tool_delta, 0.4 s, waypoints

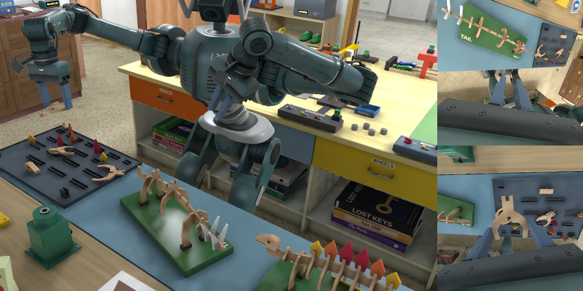R -448 478 1086, 10 99 -4, -91 10 41, 70. L 7 397 891, -35 90 26, -65 -43 62, 19. Base. Camera 745, 1 49 87, 100 -3 0

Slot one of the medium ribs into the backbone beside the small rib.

R489439497521509456490 L536646529466503488500
